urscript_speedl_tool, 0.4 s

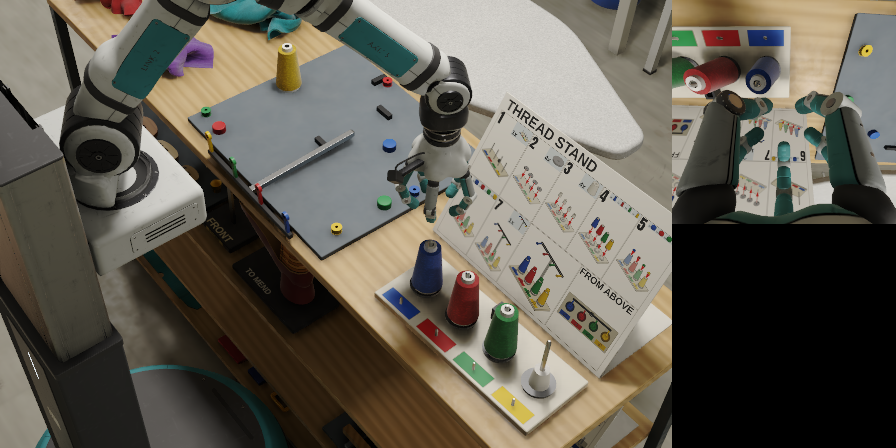R 164 1241 1185, 0 100 0, 25 0 97, 54, tips 0 -35 147, 33 -11 146, 21 29 147, -21 28 147, -33 -11 146. Base. Camera 2259, 0 74 67, 100 0 0

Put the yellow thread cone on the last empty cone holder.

speedl(in_tool([0.169, 0.179, 0.002, 0.00, 0.00, 0.00]), a=5)
rq_move(168)
set_thumb([0.000, 0.000, 0.000])
set_index([0.000, 0.000, 0.000])
set_middle([0.000, 0.000, 0.000])
set_ring([0.000, 0.000, 0.000])
set_little([0.000, 0.000, 0.000])
set_base([0.000, 0.000, 0.000])
